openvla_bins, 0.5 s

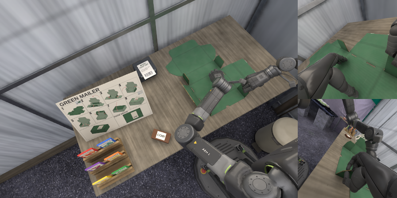R 543 -41 997, -15 47 87, -92 26 -30, 0, tips 18 34 106, 19 52 106, 6 43 68, -10 40 65, -22 39 59. L 419 -101 1072, 28 32 90, 3 94 -35, 96, tips 15 13 123, 21 -103 125, 5 -108 125, -13 -107 122, -28 -103 103. Base. Camera 1008, -11 -38 -92

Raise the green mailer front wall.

128 128 128 128 128 128 0 129 135 124 129 122 125 128 130 122 128 128 125 129 128 125 128 128 128 128 128 128 237 128 125 128 128 128 128 127 129 128 128 128 128 128 128 128 128 128 128
